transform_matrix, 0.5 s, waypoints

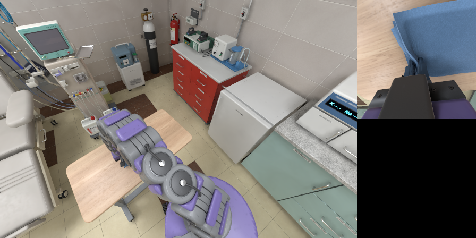R 488 310 873, 0 7 -100, 22 -97 -7, 14. Base. Head -22 52. Camera 42 116 1749, 57 -23 -79, -38 -93 0
matrix: 0.977 0.215 -0.001 0.488 0.215 -0.974 0.072 0.310 0.015 -0.071 -0.997 0.873; gripper: 0.014
base: 0.000 0.000 0.000
head: -0.386 0.911

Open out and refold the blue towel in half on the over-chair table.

matrix: 0.977 0.214 -0.010 0.490 0.214 -0.974 0.073 0.304 0.006 -0.074 -0.997 0.870; gripper: 0.007
